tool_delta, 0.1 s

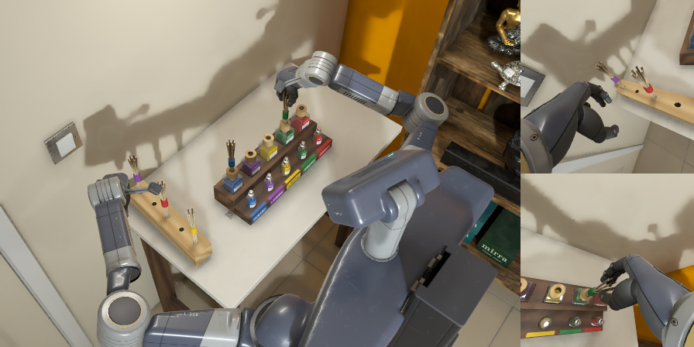R 94 1143 1120, -1 100 1, -49 -1 87, 15, tips 15 32 124, 24 62 125, 7 62 125, -10 43 55, -22 42 51. L -331 1184 782, -4 100 -1, 20 0 -98, 47, tips 15 -16 124, 24 -78 125, 6 -78 125, -10 -40 66, -22 -39 59. Base. Camera 1382, 1 80 60, 100 -1 0

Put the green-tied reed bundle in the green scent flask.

R499500500500500500507t500496500i500504500m500504500r500500500l501500501 L508463458499493496501t500500500i500500500m500500500r500500500l500500500 B500500500
